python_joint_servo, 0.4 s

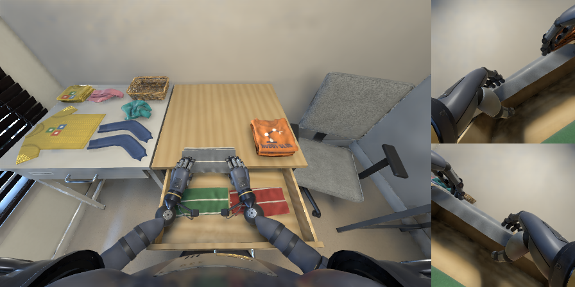R joints -8 24 -43 101 -100 -30 117, 464 -62 788, 77 25 -59, 58 13 81, 69, tips 15 5 125, 21 89 125, 4 89 125, -12 89 121, -28 91 108. L joints -11 29 -38 103 -102 -30 122, 461 111 786, 77 -23 -59, -58 12 -80, 68, tips 15 -6 125, 21 -88 126, 4 -88 126, -12 -89 122, -27 -91 108. Torso joints 703. Base. Head 0 52. Camera 125 0 1408, 62 0 -79, 0 -100 0
right.servo_j([-0.143, 0.416, -0.743, 1.764, -1.744, -0.531, 2.035])
right.gripper.move(0.069)
right.move_thumb(0.015, 0.005, 0.125)
right.move_index(0.021, 0.089, 0.125)
right.move_middle(0.004, 0.089, 0.125)
right.move_ring(-0.012, 0.089, 0.121)
right.move_little(-0.028, 0.091, 0.108)
left.servo_j([-0.199, 0.501, -0.670, 1.798, -1.782, -0.527, 2.136])
left.gripper.move(0.068)
left.move_thumb(0.015, -0.006, 0.125)
left.move_index(0.021, -0.088, 0.126)
left.move_middle(0.004, -0.088, 0.126)
left.move_ring(-0.012, -0.089, 0.122)
left.move_little(-0.027, -0.091, 0.108)
torso.move(0.703)
base.move(0.000, 0.000, 0.000)
head.move(0.001, 0.909)

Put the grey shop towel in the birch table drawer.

right.servo_j([-0.122, 0.414, -0.736, 1.769, -1.740, -0.524, 2.027])
right.gripper.move(0.045)
right.move_thumb(0.015, 0.016, 0.125)
right.move_index(0.021, 0.077, 0.125)
right.move_middle(0.004, 0.077, 0.125)
right.move_ring(-0.012, 0.076, 0.121)
right.move_little(-0.028, 0.078, 0.109)
left.servo_j([-0.173, 0.496, -0.668, 1.800, -1.783, -0.525, 2.140])
left.gripper.move(0.046)
left.move_thumb(0.015, -0.016, 0.125)
left.move_index(0.021, -0.075, 0.126)
left.move_middle(0.004, -0.076, 0.126)
left.move_ring(-0.012, -0.076, 0.122)
left.move_little(-0.027, -0.078, 0.109)
head.move(-0.001, 0.908)
